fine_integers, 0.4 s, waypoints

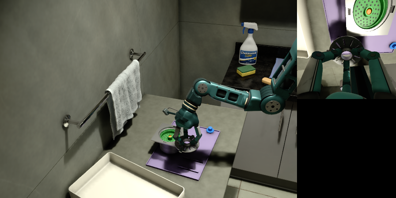R 461 205 135, 0 0 -100, -45 -90 0, 30, tips 0 -23 152, 20 12 152, -20 12 152. Camera -1 1139 1051, 47 -69 -56, -85 -52 -7
46147,20480,13548,30580,-7197,33,3007,0,-2287,15176,2039,1177,15202,-2043,1180,15229

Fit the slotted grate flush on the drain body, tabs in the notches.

54724,16188,13735,30972,-5299,4,1507,0,-216,14098,-651,-317,13515,752,-418,13435
